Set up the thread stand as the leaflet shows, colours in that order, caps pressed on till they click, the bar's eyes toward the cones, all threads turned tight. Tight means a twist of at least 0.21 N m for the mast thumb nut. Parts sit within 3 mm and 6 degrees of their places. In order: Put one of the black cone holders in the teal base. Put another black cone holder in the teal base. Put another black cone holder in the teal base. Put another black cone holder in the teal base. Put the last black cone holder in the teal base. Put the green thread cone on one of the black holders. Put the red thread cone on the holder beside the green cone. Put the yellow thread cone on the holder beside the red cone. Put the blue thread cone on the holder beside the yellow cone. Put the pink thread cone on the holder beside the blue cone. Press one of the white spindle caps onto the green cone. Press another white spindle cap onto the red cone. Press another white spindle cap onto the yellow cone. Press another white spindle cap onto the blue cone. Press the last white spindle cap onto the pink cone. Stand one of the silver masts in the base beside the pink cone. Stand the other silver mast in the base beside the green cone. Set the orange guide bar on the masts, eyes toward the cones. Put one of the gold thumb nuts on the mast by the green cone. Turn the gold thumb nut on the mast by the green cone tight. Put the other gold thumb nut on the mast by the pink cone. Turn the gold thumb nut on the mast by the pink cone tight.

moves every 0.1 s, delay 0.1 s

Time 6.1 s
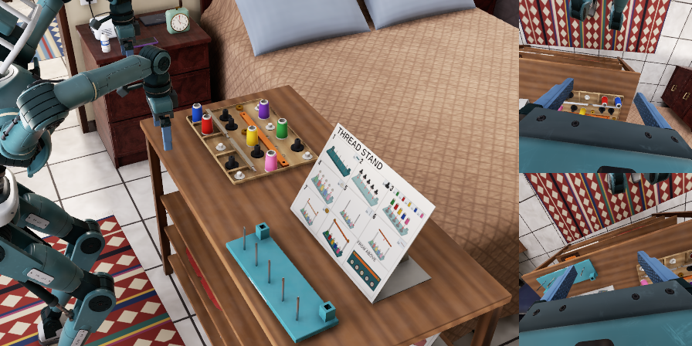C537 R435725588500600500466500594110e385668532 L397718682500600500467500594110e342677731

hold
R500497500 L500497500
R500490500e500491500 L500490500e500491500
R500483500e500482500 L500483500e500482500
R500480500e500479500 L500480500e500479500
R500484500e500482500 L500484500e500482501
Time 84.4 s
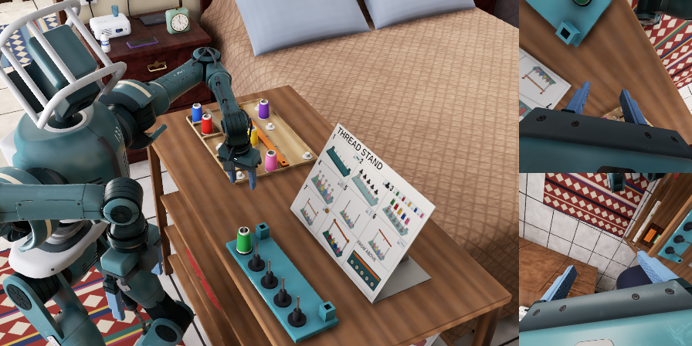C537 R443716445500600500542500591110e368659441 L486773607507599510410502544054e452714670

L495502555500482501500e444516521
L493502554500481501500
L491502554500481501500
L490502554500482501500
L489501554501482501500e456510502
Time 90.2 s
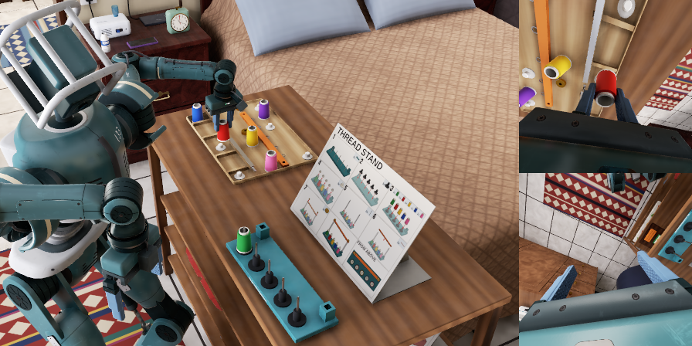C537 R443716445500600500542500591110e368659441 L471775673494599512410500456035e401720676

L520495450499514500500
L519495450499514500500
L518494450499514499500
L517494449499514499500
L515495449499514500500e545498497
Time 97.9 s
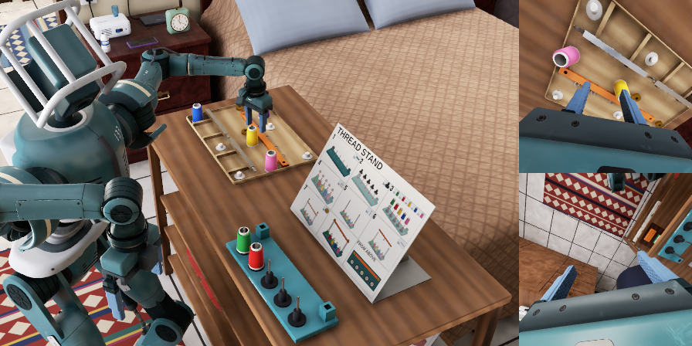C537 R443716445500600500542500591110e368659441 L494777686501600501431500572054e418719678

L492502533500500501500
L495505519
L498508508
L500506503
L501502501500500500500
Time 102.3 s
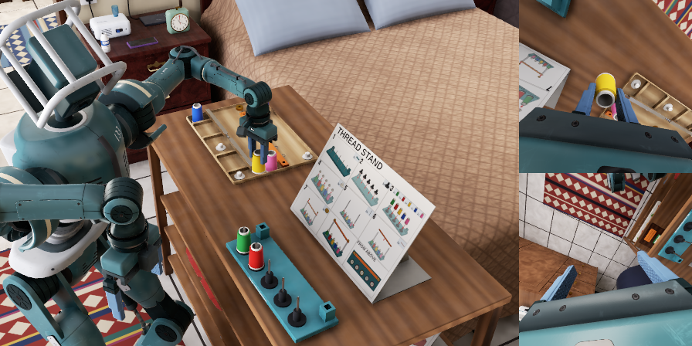C537 R443716445500600500542500591110e368659441 L497768618500600500430500571035e448714672

L504493448500499500500
L503492448
L503492448
L504493449e538488466
L504493449
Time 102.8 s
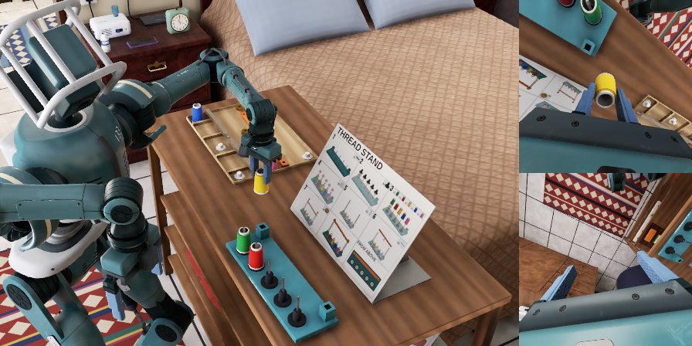C537 R443716445500600500542500591110e368659441 L499763589500600500429500570035e471709656

L504492448
L504493448499499500500
L504493448
L503493448
L503493448500500500500e519491452
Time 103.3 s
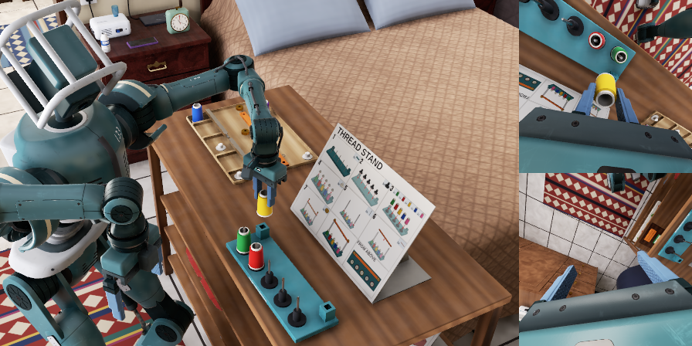C537 R443716445500600500542500591110e368659441 L501759560500600500428500570035e488704631

L504493449e515491452
L504495452e511494454
L503501457e507497459
L502511468e505505468
L502520481e503509481
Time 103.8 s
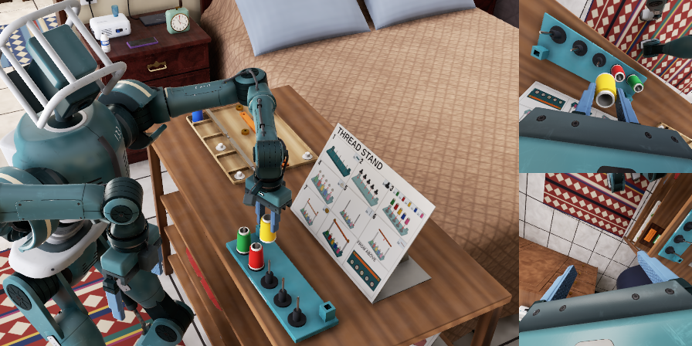C537 R443716445500600500542500591110e368659441 L503758534500600501428499570035e494702608

L501521491499499500500
L500516498
L500508500
hold
hold
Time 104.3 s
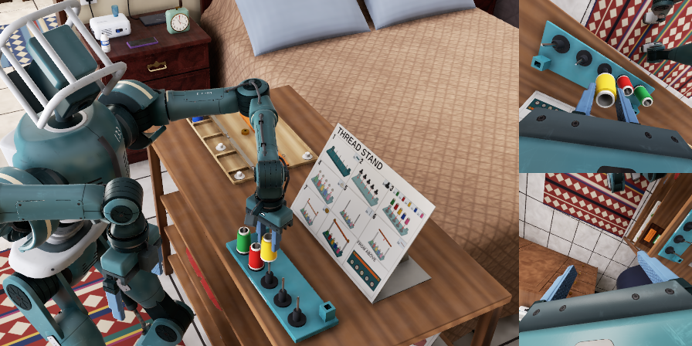C537 R443716445500600500542500591110e368659441 L503766531500600500428500569035e494705605

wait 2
L500509500
L501520500500500499500
L501528500
L500530500
L500525500
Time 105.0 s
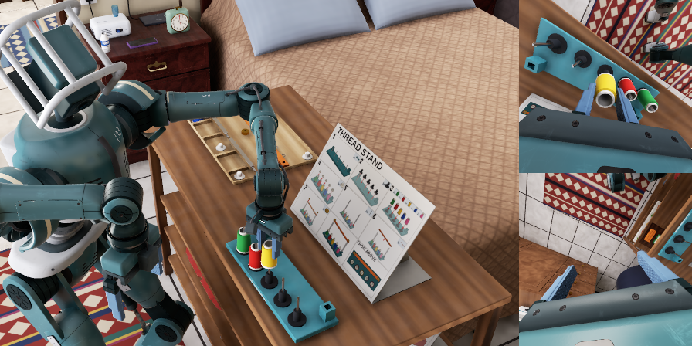C537 R443716445500600500542500591110e368659441 L503776530500600500428500569035e494711605

L500518500
L500515501
L500515501
L500515500
L500513500
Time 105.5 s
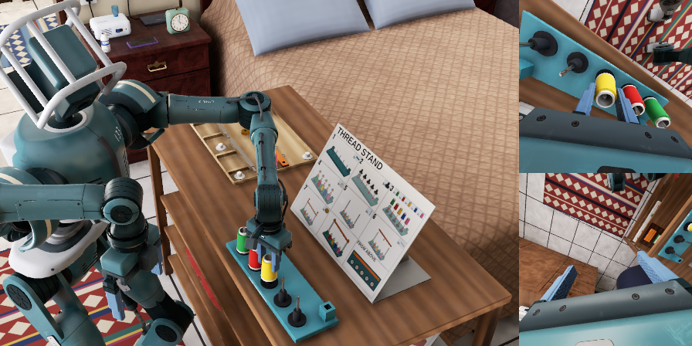C537 R443716445500600500542500591110e368659441 L503786531500600500428500569035e494716604

L500508500
hold
hold
L499500500500500500519
Le500497501
hold
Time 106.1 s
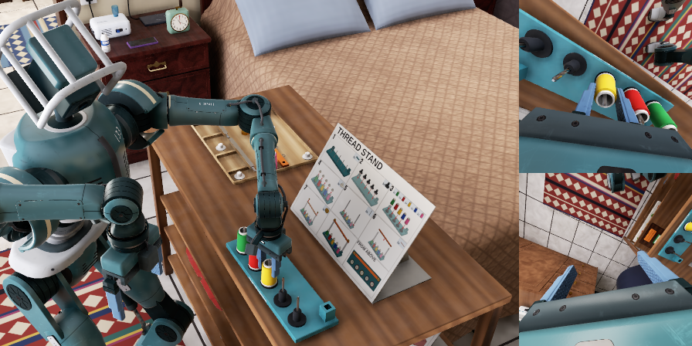C537 R443716445500600500542500591110e368659441 L503789531500600500428500569035e494716604

L500499500
hold
hold
hold
hold
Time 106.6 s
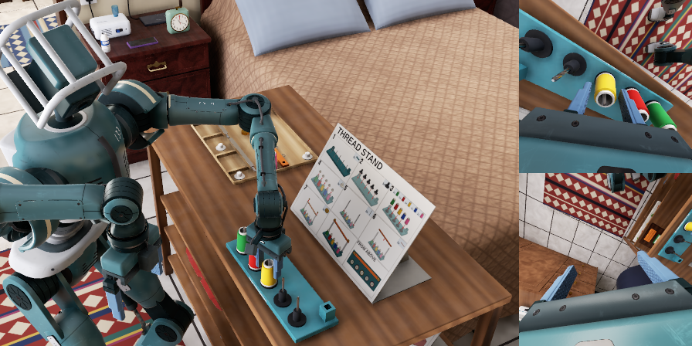C537 R443716445500600500542500591110e368659441 L503788531500600500428500569054e494716604

L500499500
L500492500
L500483501
L499473506
L498467514
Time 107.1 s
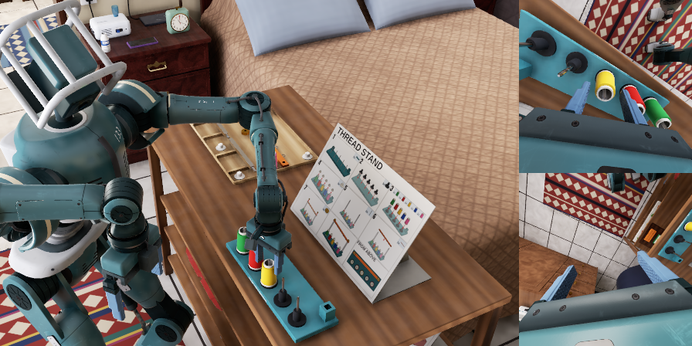C537 R443716445500600500542500591110e368659441 L503781532500600500428500569054e494713606

L496472527e496483530
Re500500500 L494482539
L493492547
L493498552500501500500
L492502554
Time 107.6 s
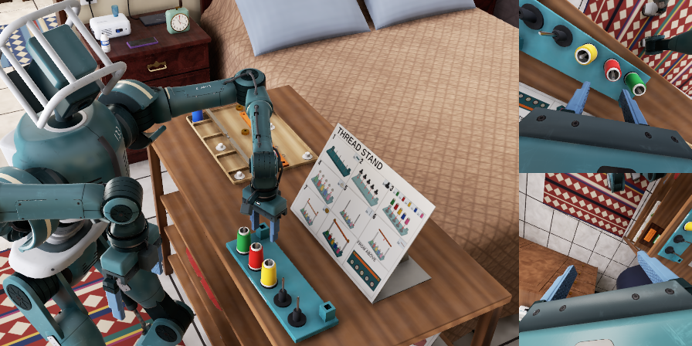C537 R443716445500600500542500591110e368659441 L499773557501600499428501570054e489707628

L492501553
L491502553
L492502553
L492501553
L491501553501501501500
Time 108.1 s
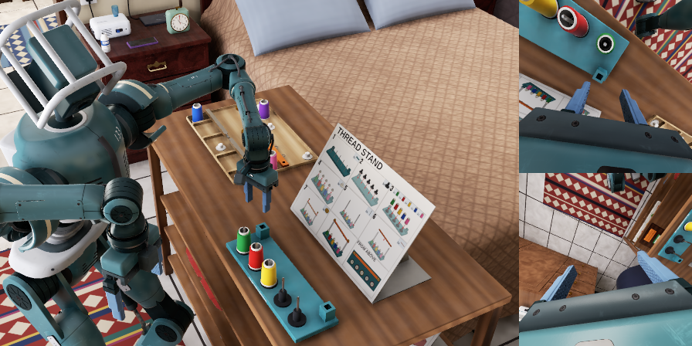C537 R443716445500600500542500591110e368659441 L495773583501600499428501570054e472711655

L491501553
L491502553
L489502553
L488501553
L488501552e446509520
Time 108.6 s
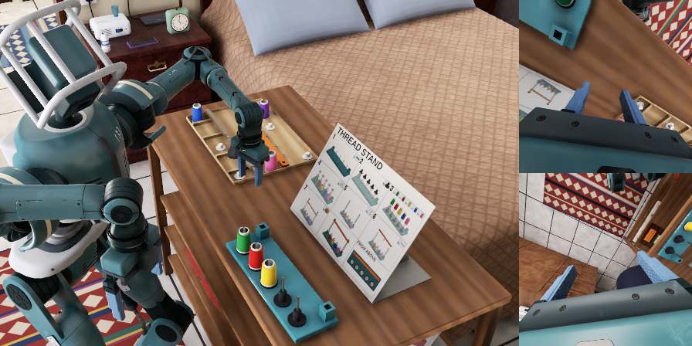C537 R443716445500600500542500591110e368659441 L489774615500600499429501570054e445714673

L487501552
L486501552
L485501552501501501500
L484501551e454506502
L483502551
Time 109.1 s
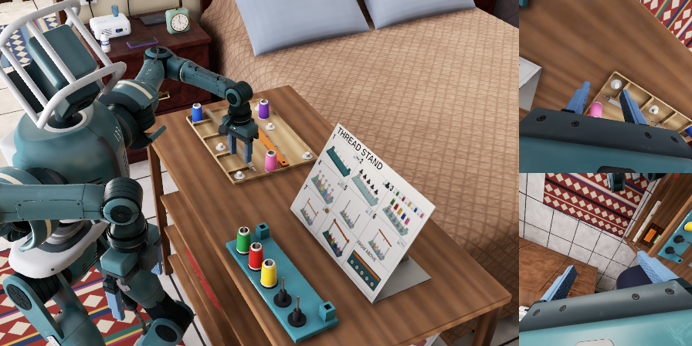C537 R443716445500600500542500591110e368659441 L482775641500600500430500571054e416718678

L482502551
L482501550
L481501549e467501494
L480501550e471504493
L479501550500501500500
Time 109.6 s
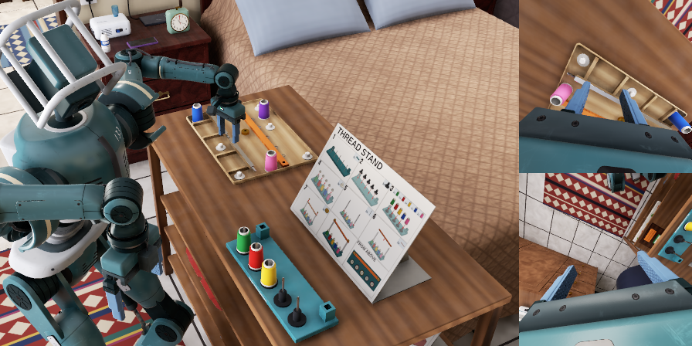C537 R443716445500600500542500591110e368659441 L472776669500600500430500571054e396719675

L478501549
L478501548
L478501548e489500496
L478501548e492500497
L477501548e495500498
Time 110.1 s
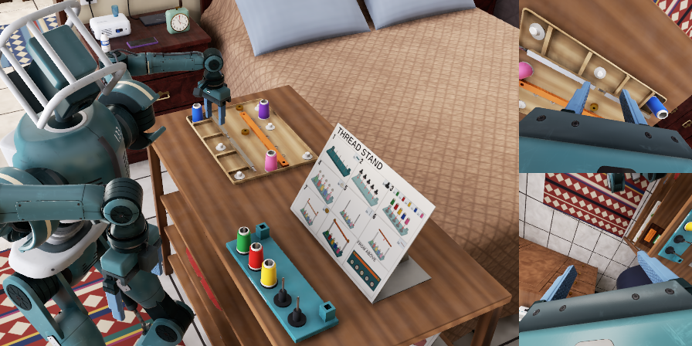C537 R443716445500600500542500591110e368660441 L459777696500600499430501572054e388718673

L477501548501501500500e498501499
L478501548
L478501548
L478502547
L482502540
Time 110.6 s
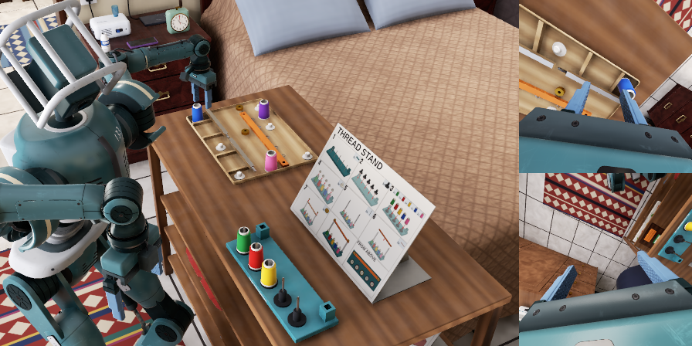C537 R443716445500600500542500591110e368659441 L447777723501600500431501572054e390718673

L487502531
L492505519
L496508508
L500506502
L501502501
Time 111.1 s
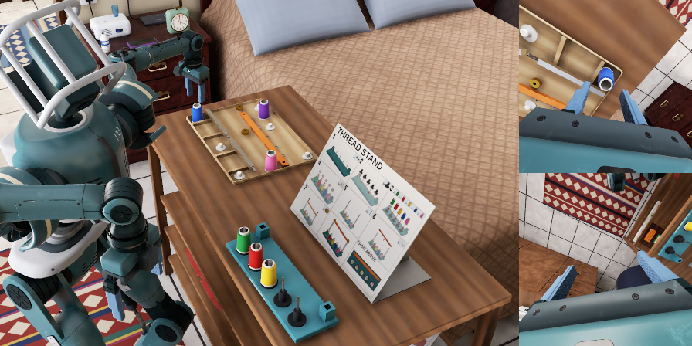C537 R443716445500600500542500591110e368659441 L442780733501600500431500572054e394719675

L501500500500500501500
hold
hold
hold
L499509501
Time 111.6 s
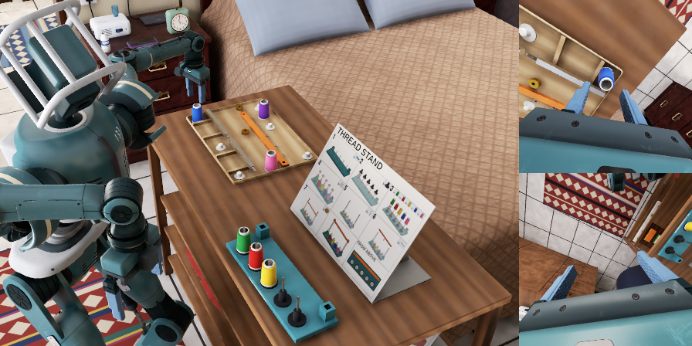C537 R443716445500600500542500591110e368659441 L443780733500600500431500572054e394719675

L499519502
L500526501500501499500
L500528501
L500523501
L501515500
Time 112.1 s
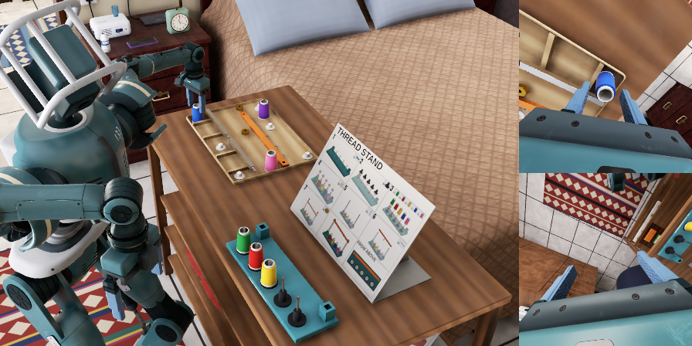C537 R443716445500600500542500591110e368659441 L442793733501600500431500573054e396725675

L500507500
hold
L500500500
L500500500500500500477
hold
hold
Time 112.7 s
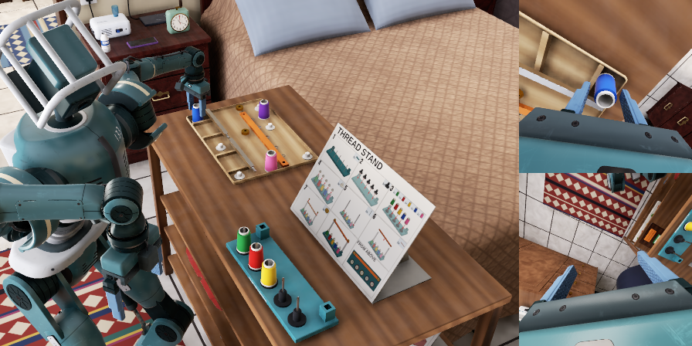C537 R443716445500600500542500591110e368659441 L442794733501600500431500573045e396726675

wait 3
L500500500500500500495
hold
hold
L501491499
L501481498
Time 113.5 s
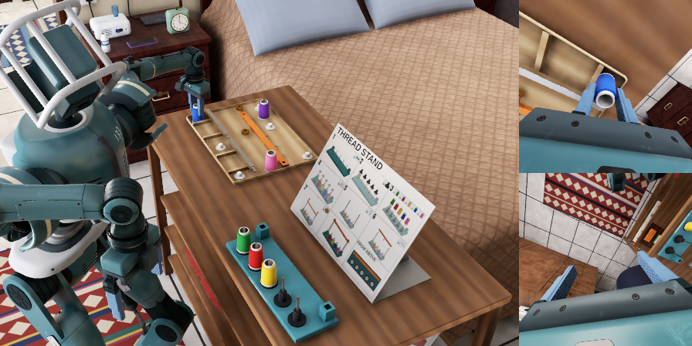C537 R443716445500600500542500591110e368659441 L442794733501600500431500573035e396725675

L504472491
L509468482
L514474470500499500500
L519485459
L522492453
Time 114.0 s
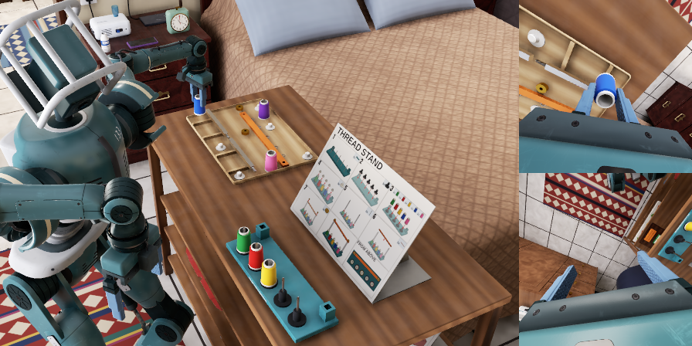C537 R443716445500600500542500591110e368659441 L447780723501600501431500572035e389719673

L523495451
L524496450e498502499
L524496450e503503501
L524496450e505501502
L524496450e511500504
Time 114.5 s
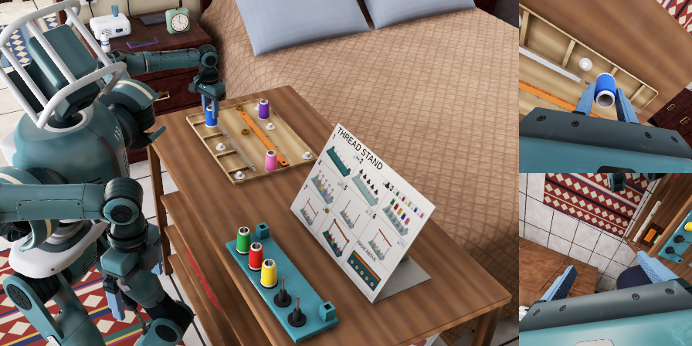C537 R443716445500600500542500591110e368659441 L461777693500600501431500572035e388718673

L525496450e513501505
L525496450499499500500e517502506
L523496451e522500507
L523496451e527501507
L522496449500500499500
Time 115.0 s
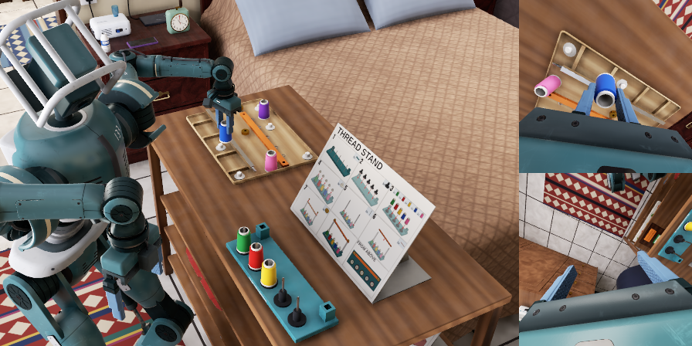C537 R443716445500600500542500591110e368659441 L474774665500600500430500572035e399719676

L522496449
L520496450
L520496449e543498503
L519496448499499500500e547498500
L518495448e550496496
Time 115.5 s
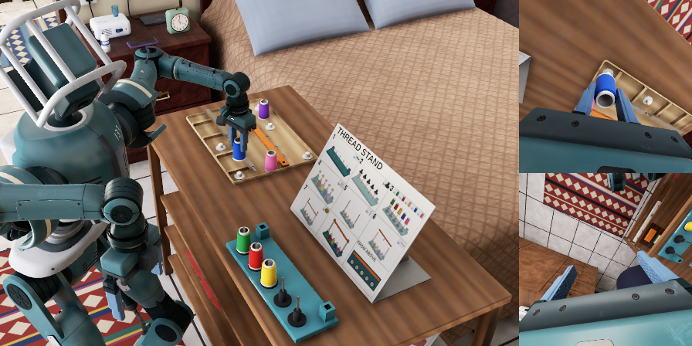C537 R443716445500600500542500591110e368659441 L484772639501600500430500571035e422717678

L517495448e551496492
L517496448
L516495448
L514496447
L514496447500499500500
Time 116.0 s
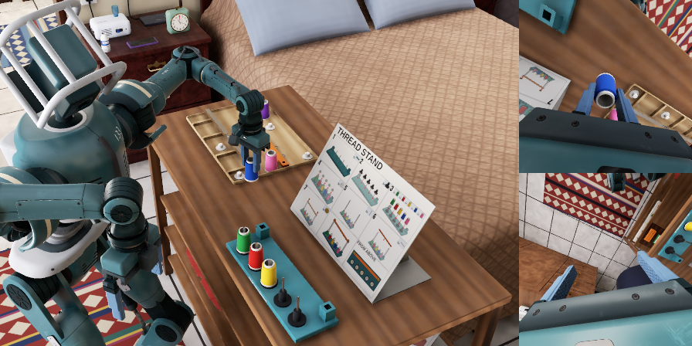C537 R443716445500600500542500591110e368659441 L494770607500600500430500571035e452713670

L513495447
L512495446
L511496446
L511496446e538491459
L510495446499500499500e534489455
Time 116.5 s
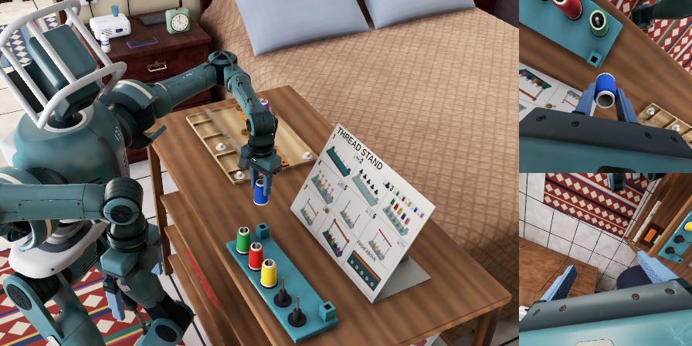C537 R443716445500600500542500591110e368659441 L500767581500600501429499570035e478709649

L510495446
L510495446
L510495446
L509496447500499500500
L509496447
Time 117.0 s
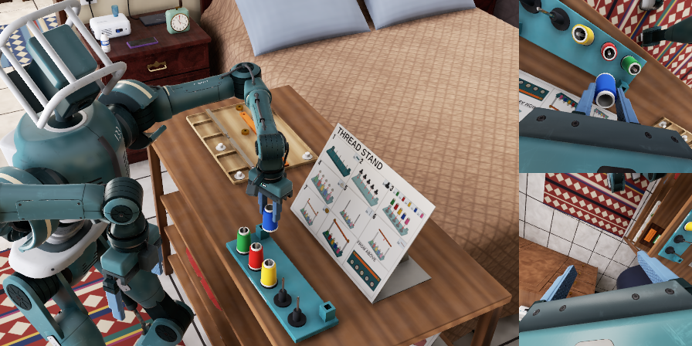C537 R443716445500600500542500591110e368659441 L505765551500600501429500570035e491706621

L510495446
L510495447e505497447
L509496449e501497449
L508498458e498499458
L506502470e497502469
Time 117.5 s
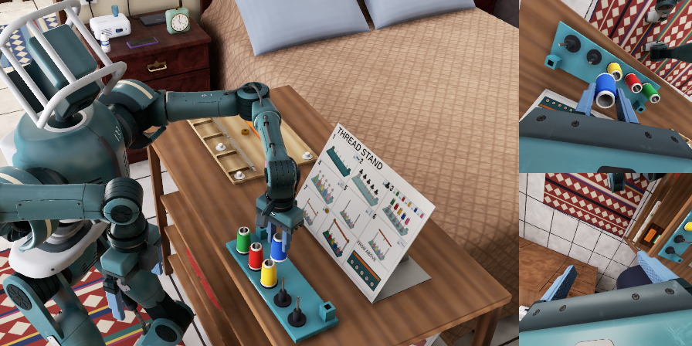C537 R443716445500600500542500591110e368659441 L510762522500600501428499569035e494705593

L504508483e498505482
L502512493e499504494
L501509499e500503499
hold
hold
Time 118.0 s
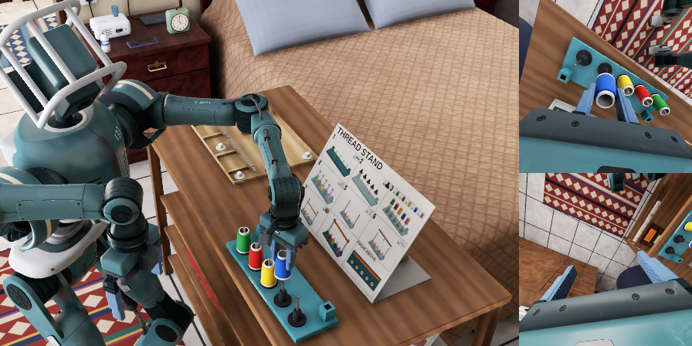C537 R443716445500600500542500591110e368659441 L511766515500600501428500570035e493707588

hold
hold
L501510500
L501521500499500500500
L500528500
L500529500
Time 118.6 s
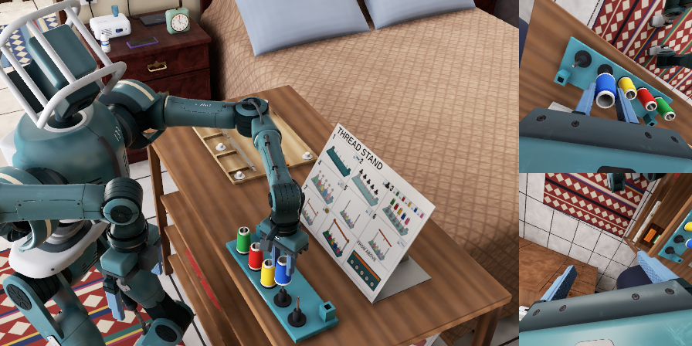C537 R443716445500600500542500591110e368659441 L512776515500600500428500569035e493711588

L500525500
L500518500
L500515500
L500516500
L500515500
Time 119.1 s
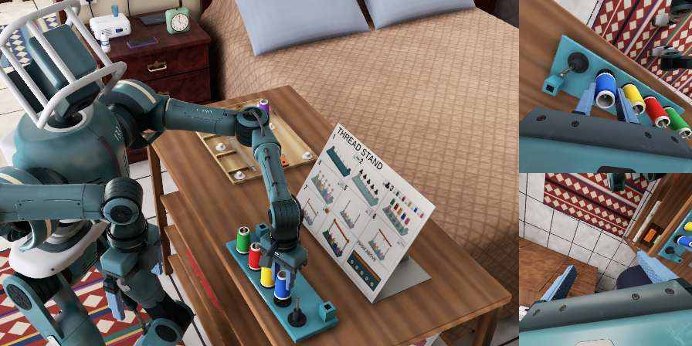C537 R443716445500600500542500591110e368659441 L512785515500600500428500569035e493717587

L500513500
L500508500
hold
hold
L500499500500500500519
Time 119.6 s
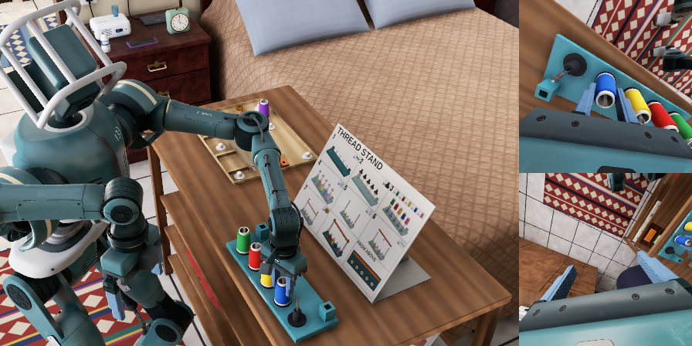C537 R443716445500600500542500591110e368659441 L512789515500600499428500569035e493719587

hold
hold
hold
L500499500
L500492500e501493499
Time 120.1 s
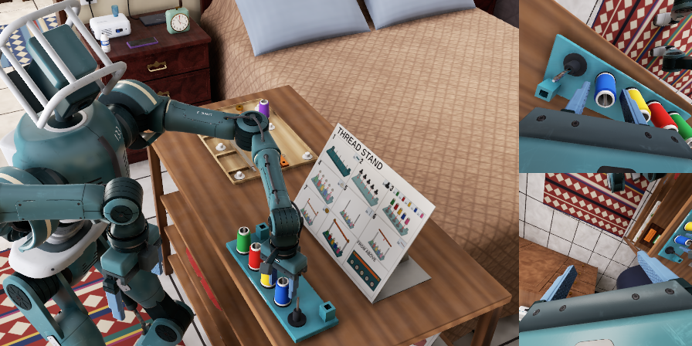C537 R443716445500600500542500591110e368659441 L512788515500600499428500569054e493719587

L500483502e501487504
L500472507
L500466515
L499474529
L498484541
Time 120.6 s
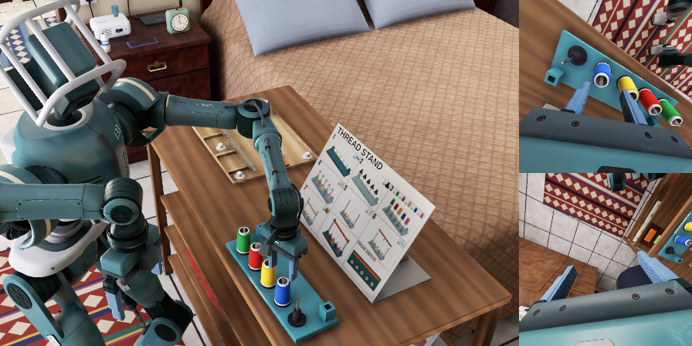C537 R443716445500600500542500591110e368658441 L511774525501600499428501569054e494711596

L498493549
L499499553e495495551
L499502555e492495550
L498502555501501501500
L498501555
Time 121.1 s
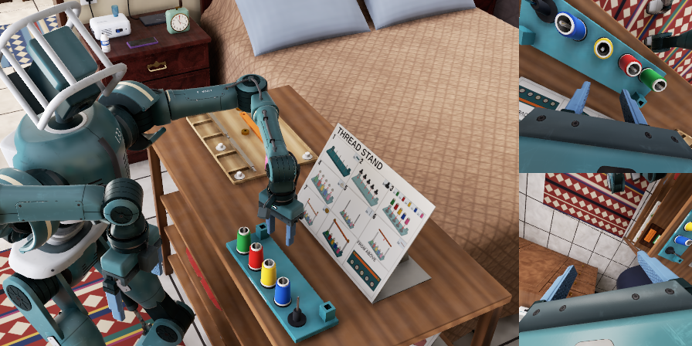C537 R443716445500600500542500591110e368659441 L511774554500600499429501570054e491709624

L497503555
L498502554500501500500
L498502554
L498502555
L498502555
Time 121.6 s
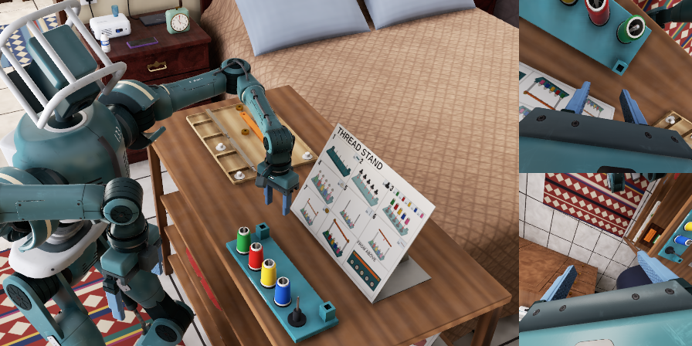C537 R443716445500600500542500591110e368659441 L509775585500600499429501571054e477711650

L498502554
L498502554501501501500
L499502555
L499502555
L498502555
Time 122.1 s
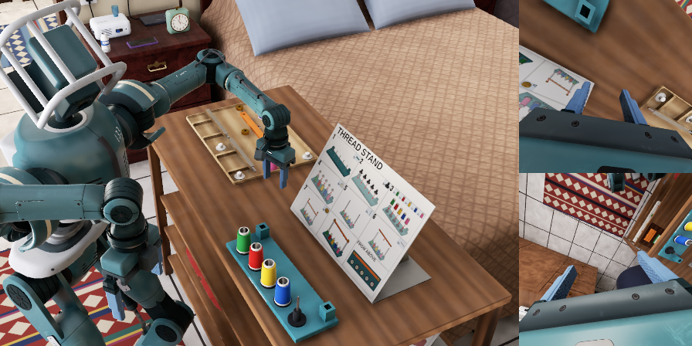C537 R443716445500600500542500591110e368659441 L509776615500600499430500571054e457713667

L498502554
L498501554501501500500
Re501500500 L498501554e470505512
L498502555e472506510
L499502553e477504507
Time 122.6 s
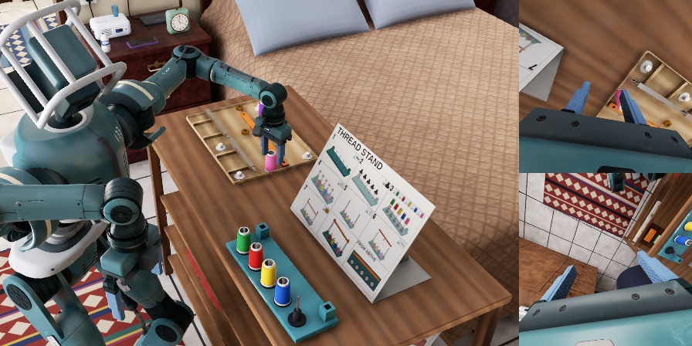C537 R443716445500600500542500591110e368659441 L508777642500600500431500572054e440715675

L498502546
L498503536
L499506522
L500508510500501500500
L500506503
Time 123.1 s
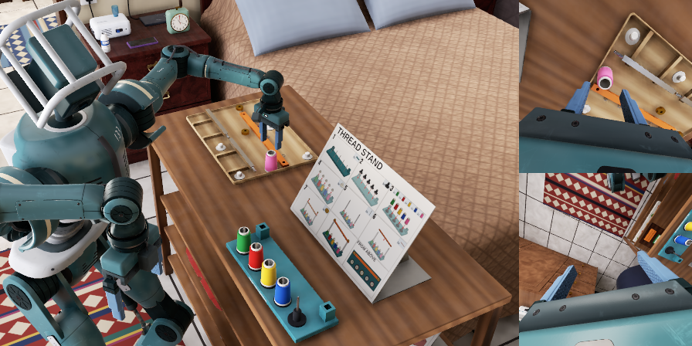C537 R443716445500600500542500591110e368659441 L507779659500600500431500573054e434715677

hold
hold
hold
hold
L501508499
L501518498
